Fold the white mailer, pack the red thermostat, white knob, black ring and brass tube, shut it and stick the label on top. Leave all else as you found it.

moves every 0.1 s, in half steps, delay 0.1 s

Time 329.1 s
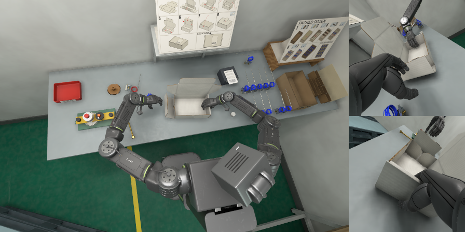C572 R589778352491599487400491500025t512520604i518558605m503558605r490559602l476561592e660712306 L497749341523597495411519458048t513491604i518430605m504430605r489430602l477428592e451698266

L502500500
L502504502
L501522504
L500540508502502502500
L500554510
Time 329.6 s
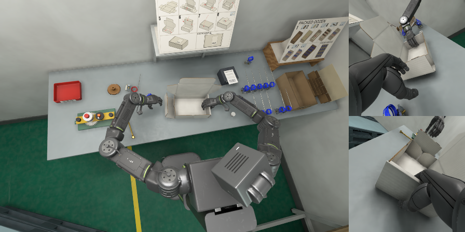C572 R589778352491599487400491500025t512520604i518558605m503558605r490559602l476561592e659712306 L497751342523597494411518458048t513491604i518430605m504430605r489430602l477428592e452699266

L504560511
L508560511500502500500
L514558508502502498500
L528542507508502486500
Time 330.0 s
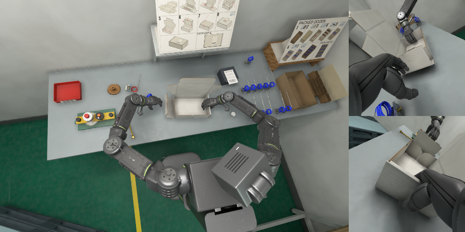C572 R589778352491599487400491500025t512520604i518558605m503558605r490559602l476561592e660712306 L497761344523597495410519460048t513491604i518430605m504430605r489430602l477428592e456704269

L544524504513502473500
L554510504518502464500
L560504505519506460500e529542501
L560500505518508458500
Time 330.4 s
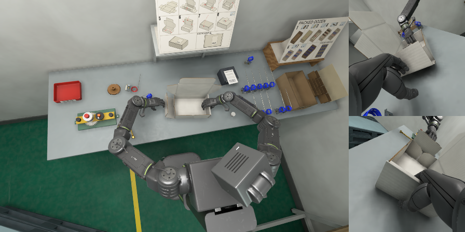C572 R589778352491599487400491500025t512520604i518558605m503558605r490559602l476561592e660712306 L503765345534594500413531462048t513491604i518430605m504430605r489430602l477428592e459709269

L563498508516512458500
L563496508516514458500
L563494508514514459500
L569490509513514463500
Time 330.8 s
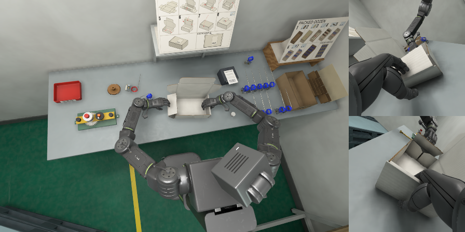C572 R589778352491599487400491500025t512520604i518558605m503558605r490559602l476561592e659712306 L515764346558581506423558473047t513491604i518431605m503431605r489430602l477428592e468718272

L575488510509514472500m500499501
L585490508504514489500
L583492509500510502500e528500527
L560496505500506508500
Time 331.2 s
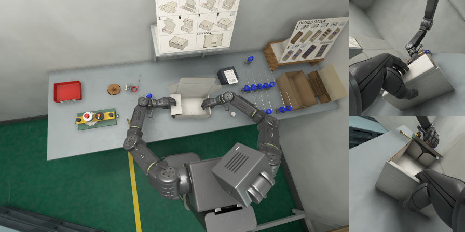C572 R589778352491599487400491500025t512520604i518558605m503558605r490559602l476561592e659712306 L527762347570572504430569481048t512491604i518430605m503430605r489430602l477428592e475721276

L533498502
hold
hold
hold
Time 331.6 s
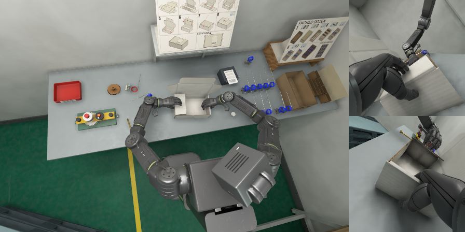C572 R589778352491599487400491500025t512520604i518558605m503558605r490559602l476561592e659712306 L532762348567574503427567482050t512493604i518430605m503430606r489430602l477428592e475720277

L507506503495502515500i500503501r500504500l500504500
L509510506490504532500i500505500r500505500l500505500
L511514506487504547500t500499500i500505500r500505500l500505500
L509514504487502551500i500505500r500505500l500505500
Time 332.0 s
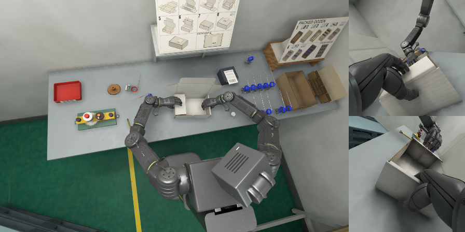C572 R589778352491599487400491500025t512520604i518558605m503558605r490559602l476561592e659712306 L533763348559581500421558482048t513493604i518434605m503430605r489433602l477432592e474717279

L506514501491502547500i500505500r500499500l500505500
L502514500493502538500i500505500l500505500
L500514500492504534500i500503500l500505500
L498516498494506532500t500491500i500504499m500502499r500501500l501500500
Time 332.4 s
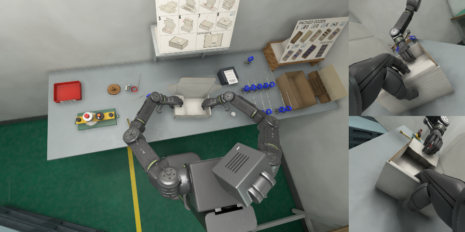C572 R590778352491599487400491500025t512520604i518558605m503558605r490559602l476561592e659712306 L533766348537593494408535480045t513492604i517439605m503430605r489433602l477438592e473712283

L498520498493508530500r500501500l500499500
L498526498493510530500t501491500i500503500m500503500l500499500e516478530
L500534498495508527500i500504500m500503500r500501500l500502500
L498536498497506525500i500505499m500504500
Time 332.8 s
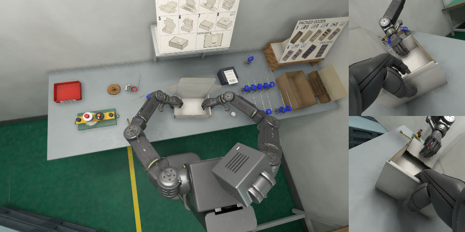C572 R590778352491599487400491500025t512520604i518558605m503558605r490559602l476561592e659712306 L532769348520597489403518484035t513484604i517441605m504433605r489434602l477439592e475709287

L494532499496502521500t500497500i500507499m500504500l500503500
L491524498497500517500t500495499i500505500l500503500
L491516498t500494499i500505500m500503500r500501500
L491512498499500506500t500494499i500506499l500501500
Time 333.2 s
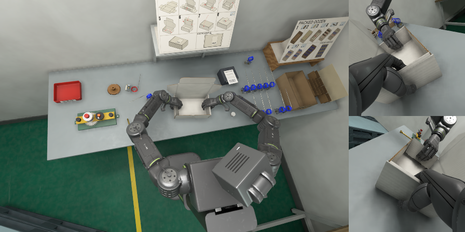C572 R590778352491599487400491500025t512520604i518558605m503558605r490559602l476561592e659712306 L531774348509599487401507485027t513479604i518442605m504437605r489435602l477441592e477708289

Lt500493498i500509498m500504499
Lt500493499i499510498r500501500
Lt500493499i499511498m500503500l500502500
R500500500500500500500 L500500500500500500500t500493499i499511498m500503500r500502500
